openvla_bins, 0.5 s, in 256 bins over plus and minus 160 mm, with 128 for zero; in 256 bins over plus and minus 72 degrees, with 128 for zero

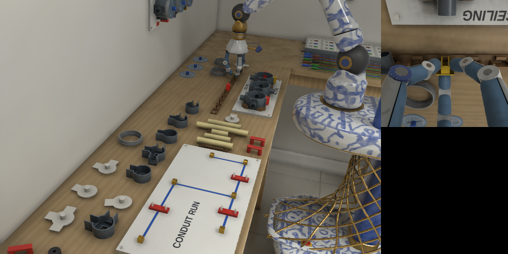R 190 -234 1702, -5 87 48, -73 30 -61, 12, tips 0 -14 147, 13 9 147, -11 7 147. Base. Camera 655, 5 -87 -49

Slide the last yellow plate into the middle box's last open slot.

129 112 119 128 128 128 0 128 132 126 122 124 125 133 125 125 128 128 128
